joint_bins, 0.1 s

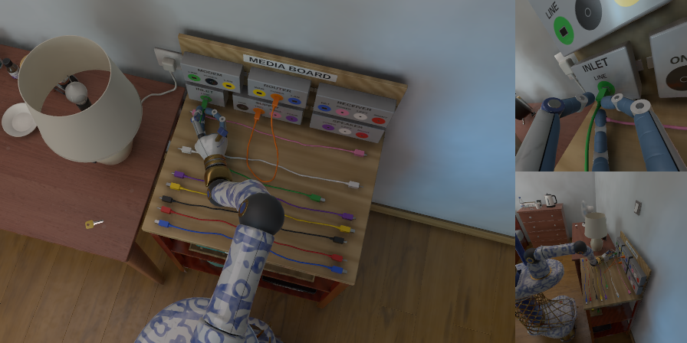R joints 16 77 27 93 -26 -64 125, 744 129 835, 94 33 -7, 14 -57 -81, 15, tips 0 -20 146, 8 4 142, -16 8 145. Torso joints 524. Base. Camera 92 -105 2248, 33 4 -94, 12 -99 0

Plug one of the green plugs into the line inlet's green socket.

127 128 128 129 130 127 125 32 128 128 128 128 128 128 128 128 128 128 128 128 128
